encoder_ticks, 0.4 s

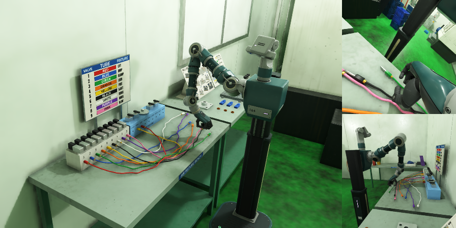R joints 34 125 -102 134 -57 42 50, 38 -338 56, -8 -5 -100, -21 98 -4, 12, tips 18 28 106, 18 66 107, 6 43 74, -10 40 66, -21 39 59. Torso joints 748. Base. Camera 1697 375 979, -79 -46 -42, -52 85 4
2436,3470,886,3568,1394,2531,2622,12,18,28,106,18,66,107,6,43,74,-10,40,66,-21,39,59,748,0,0,2048

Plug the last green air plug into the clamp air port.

2438,3448,803,3584,1401,2442,2633,12,17,28,107,18,67,108,6,44,73,-10,40,66,-21,39,59,748,0,0,2048
